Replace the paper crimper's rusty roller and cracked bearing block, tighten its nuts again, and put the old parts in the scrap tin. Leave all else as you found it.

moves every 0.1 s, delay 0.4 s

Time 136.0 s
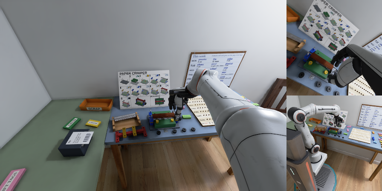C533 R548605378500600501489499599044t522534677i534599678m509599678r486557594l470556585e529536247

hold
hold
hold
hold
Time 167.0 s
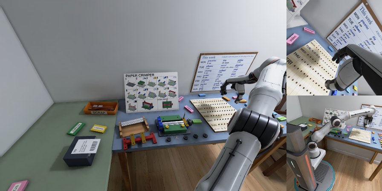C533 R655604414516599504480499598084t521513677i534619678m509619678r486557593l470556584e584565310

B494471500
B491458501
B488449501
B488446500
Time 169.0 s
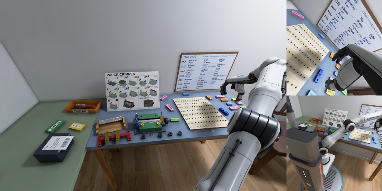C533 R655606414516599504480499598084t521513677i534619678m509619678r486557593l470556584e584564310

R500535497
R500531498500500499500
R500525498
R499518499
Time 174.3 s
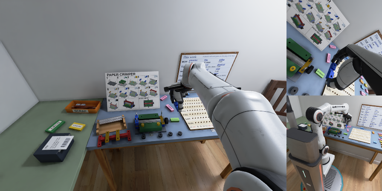C533 R548602387518598502490500599066t522521677i534608678m509609678r486560580l469560572e536535250

R494514498
R500510499
R501503500
hold
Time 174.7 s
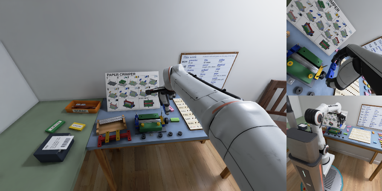C533 R532605383518598502491500600066t522521677i534608678m509609678r486560580l469560572e538535247

hold
hold
hold
hold
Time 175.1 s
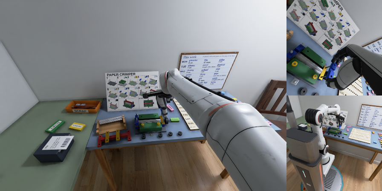C533 R531608383518598502491500600066t522521677i534608678m509609678r486560580l469560572e538535247

hold
hold
R501500500
R502500500
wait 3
R500500500
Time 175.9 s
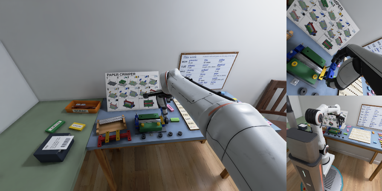C533 R532608383518598501491500600066t522521677i534608678m509609678r486560580l469560572e538535247

R500500502
R500501502500499501500
R500501502
R500501502
R500502501501500501500
R500502500
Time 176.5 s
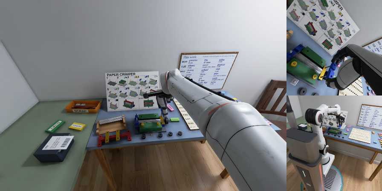C533 R532609384517598501490500600066t522521677i534608678m509609678r486560580l469560572e538535248

R501501500
R501501501
R499501500
hold
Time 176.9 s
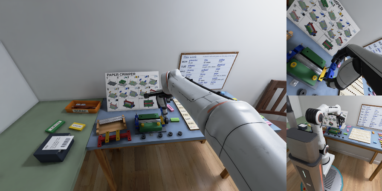C533 R531610385516599502490499599066t522521677i534608678m509609678r486560580l469560572e538535248

R499501498
R500501498
R502501499
R503500500
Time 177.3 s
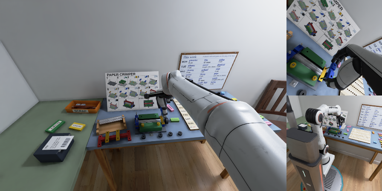C533 R531610385516599502490499599066t521521677i534608678m509609678r486560580l469560572e538535249

R502500501
R500500501
hold
hold
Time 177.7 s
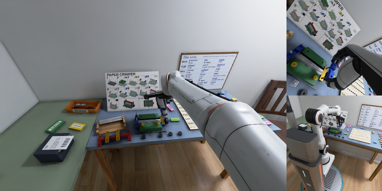C533 R532611384516599502490499599066t521520677i534608678m509609678r486560580l469560572e537535248

R500500499
hold
R500499500
R500499500
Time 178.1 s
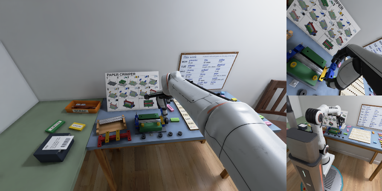C533 R532611385516599502490499599066t521520677i534608678m509609678r486560580l469560572e537535249

R500500500
R500502500499500499500
R500503499
R500504499
R501504500
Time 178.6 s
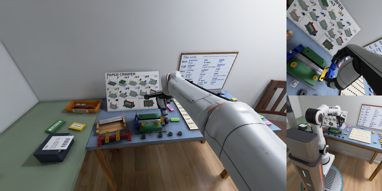C533 R531611385516599502490499599066t521520677i534608678m509609678r486560580l469560572e538535248

R501503501
hold
R500500500t500517498i500493499r499501499
R499500499
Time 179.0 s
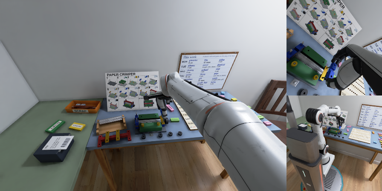C533 R531613385517599501490500599066t521520677i534608678m509609678r486560580l469560572e538535249

hold
R500501498
R501501499
R502501500
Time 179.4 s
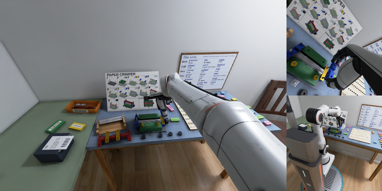C533 R531613385517599501490500599066t521520677i534608678m509609678r485561579l469560572e538535249

R501503500
R500504500
R500505500
R500505500t502517498
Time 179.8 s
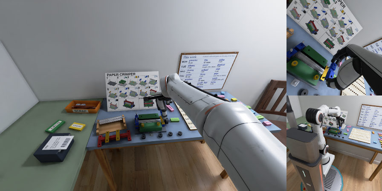C533 R531614384517599501490500599066t521520677i535607678m509609678r485561579l469560572e538535249

R500504500
R500504499
R501504499
R501504500
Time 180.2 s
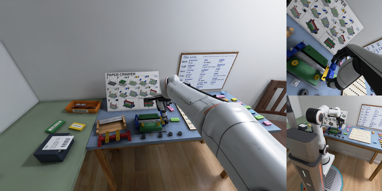C533 R531616384517599501490500599066t521521677i535607678m509609678r485561579l469560572e538535250

R500505500
R500505500
R500505500
R500505499
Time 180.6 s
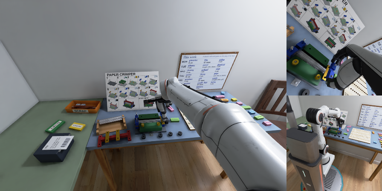C533 R531618385517599501490500599066t522521677i535608678m509609678r485561579l469560572e537535250

R500505500
R501504500
R501504499
R500504499
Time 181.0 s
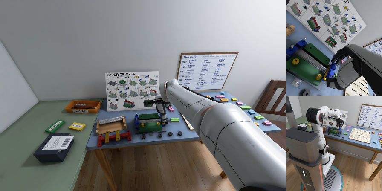C533 R531621384517599501490500599066t522521677i535608678m509609678r485561579l469560572e537535251

R500505500
R500505500
R500504500
R500502500
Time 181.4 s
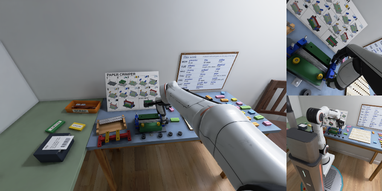C533 R531623384517599501490500599066t522521677i535608678m509609678r485561579l469560572e537535251

R501502499
R501503499
hold
hold
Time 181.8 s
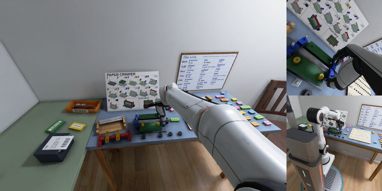C533 R531624385517599502490500599066t522521677i535607678m509609678r485561579l469560572e537534252

R500501500t501510499i499496499m500495499
R500500500t500502500i500499500m500499500
Rt500499500i500501500m500501500
R501499499t500499500i500502500m500502500
R501498499t500499500i500502500m500502500
R500496500t500498500i500503500m500502500
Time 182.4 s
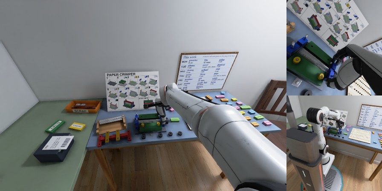C533 R531624385517599502490500599069t522519677i535608678m508609678r485561579l469560572e537534251

R500494500t500494500i500508500m500507500r500498503l501498503
R500491500r500499505l500498505
R501484500t500498500i499505500r501496507l501497508
R500476500r500498508
R497466500500499501500r500499506l500500504
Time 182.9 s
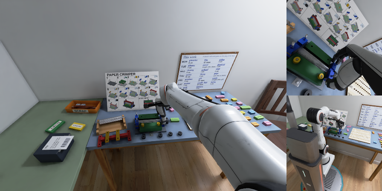C533 R531623384517599501490500599073t522517677i535611678m508612678r485561579l469560572e537534251

R490463500499498502500t500501500r500501505l501500502
R474473501499497502500r500500503l501500502
R457487502499497502500r500500503l501500502
R448496502499497503500l500500502
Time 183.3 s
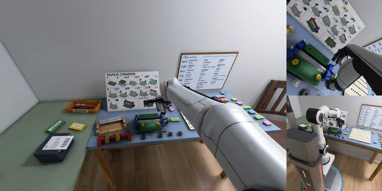C533 R531615384516599502490500599083t522514677i534618678m509618678r486557589l469556580e538535249

R446499501499497503500l500499502
R446500501499497503500
R447500502499497504500
R447500502500497504500l501500500
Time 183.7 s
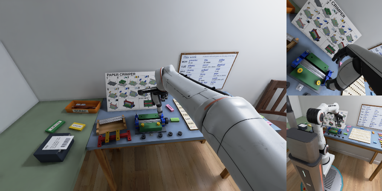C533 R517605385514599501486501599082t522514677i534618678m508618678r486557593l470556583e539534252

R446500501500497504500
R447501501500497504500
R447501502500497504500
R447500502499497504500
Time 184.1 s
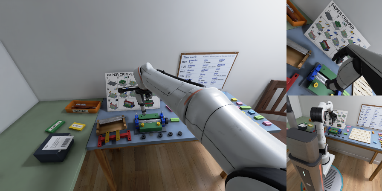C533 R493605386510599501481501598082t522515677i534618678m508618678r486557594l469555585e538534260

R448500502499497503500
R448504501500497503500
R453510501500497504500
R469522501500497504500
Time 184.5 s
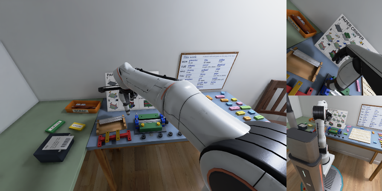C533 R469605386506600500477501597082t522515677i534618678m508618678r486557594l470555584e532534269

R487533501500498504500
R498533500500499503500
R502526499
R502513499
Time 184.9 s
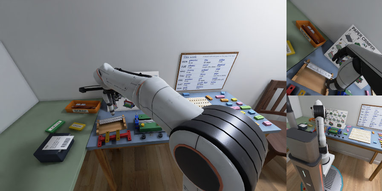C533 R447608387503600499473501596082t522515677i534618678m508618678r486557594l470555584e525536278

hold
hold
hold
hold
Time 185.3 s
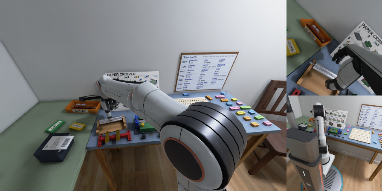C533 R445621387501600499471501596082t522515677i534618678m508618678r486557594l470555584e524536279

R502499500
hold
hold
hold
R500507498t500505500i500494500m500494500
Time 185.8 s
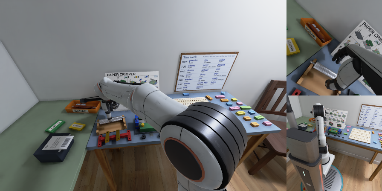C533 R445621387500600499471501596082t522515677i534618678m508618678r486557594l470555584e524536279

R499516498501500501500t500511500i500489500m500488500
R500521498t500511500i500488500m500487500
R501519499t500511500i500488500m500487500
R501515499t500510500i500495500m501494500
R501511499t500503500i500495500m501496500
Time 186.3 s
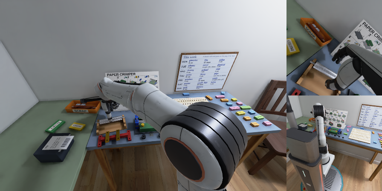C533 R445624387500600499471501596076t522517677i534614678m508614678r486557594l470555584e523536279

Rt500504500
R501501500t500503499i500497500m500497499
R501499500t500512498i499494499m499494498r500500497l500501497
Rt499501500i500499500m499500500r500499500l500500501
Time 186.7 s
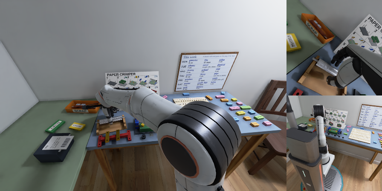C533 R445632387500600500471500596049t522531677i534602678m509600678r486557594l470555584e522537280

Rt499500500i500498500m500499500r500500501l500500501
Rt500501501i501497501m500497501
R501500500500499500500i500496500
Rt500504500i500495500m500495500
